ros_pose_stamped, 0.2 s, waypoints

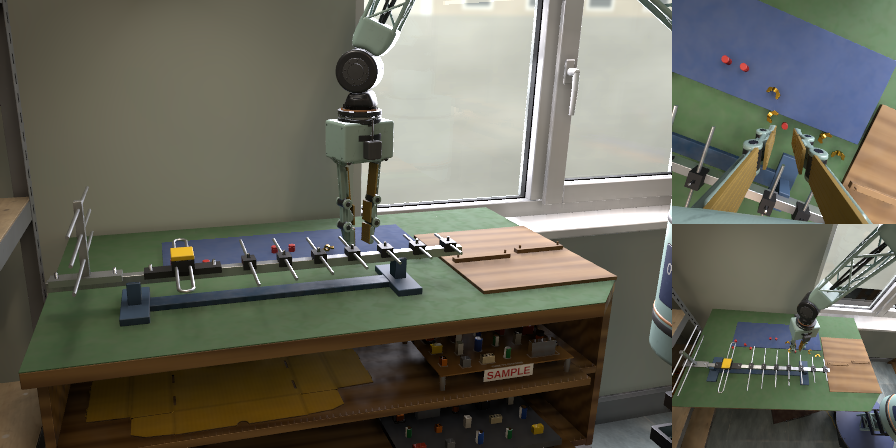R 675 -334 870, 0 0 -100, -96 -26 0, 33. Base. Camera 1046 933 1293, -23 -93 -29, -97 24 0
pose: {position: {x: 0.6751, y: -0.3339, z: 0.8697}, orientation: {x: 0.795, y: -0.607, z: -0.003, w: 0.000}}
gripper: {position: 0.0330}
base: {forward: 0.0000, left: 0.0000, turn_left: 0.000}

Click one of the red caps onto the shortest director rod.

pose: {position: {x: 0.6750, y: -0.3339, z: 0.8657}, orientation: {x: 0.794, y: -0.607, z: 0.001, w: 0.000}}
